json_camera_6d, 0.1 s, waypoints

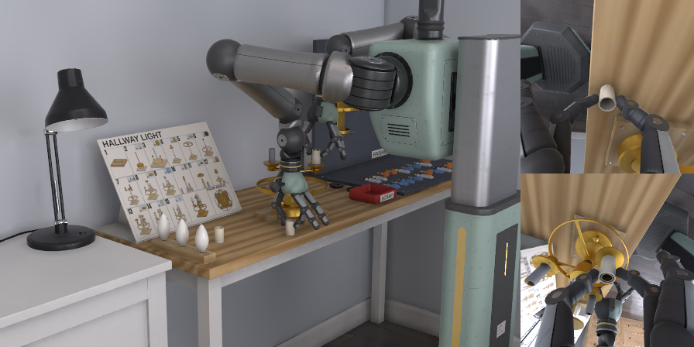R 168 -68 2213, -16 99 6, 94 17 -29, 23, tips 0 -21 145, 23 78 145, 0 19 147, -23 89 140. L 83 133 2060, 0 97 23, -79 -14 60, 23, tips 0 21 145, 23 -102 129, 0 -19 146, -23 -102 129. Base. Camera 630, 0 -97 -23
{"right": {"position": [0.168, -0.068, 2.213], "rotation": [0.294, -0.011, 0.956, 0.942, 0.171, -0.288], "gripper": 0.023, "thumb": [0.000, -0.021, 0.145], "index": [0.023, 0.078, 0.145], "middle": [0.000, 0.019, 0.147], "ring": [-0.023, 0.089, 0.140]}, "left": {"position": [0.083, 0.133, 2.060], "rotation": [-0.616, 0.185, -0.766, -0.788, -0.143, 0.599], "gripper": 0.023, "thumb": [0.000, 0.021, 0.145], "index": [0.023, -0.102, 0.129], "middle": [0.000, -0.019, 0.146], "ring": [-0.023, -0.102, 0.129]}, "base": [0.000, 0.000, 0.000]}

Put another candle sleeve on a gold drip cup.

{"right": {"position": [0.174, -0.101, 2.213], "rotation": [0.293, -0.014, 0.956, 0.941, 0.178, -0.286], "gripper": 0.030, "thumb": [0.000, -0.026, 0.145], "index": [0.023, 0.080, 0.144], "middle": [0.000, 0.025, 0.146], "ring": [-0.023, 0.090, 0.139]}, "left": {"position": [0.083, 0.133, 2.060], "rotation": [-0.616, 0.185, -0.766, -0.788, -0.143, 0.599], "gripper": 0.006, "thumb": [0.000, 0.015, 0.143], "index": [0.023, -0.099, 0.132], "middle": [0.000, -0.011, 0.144], "ring": [-0.023, -0.099, 0.131]}, "base": [0.000, 0.000, 0.001]}
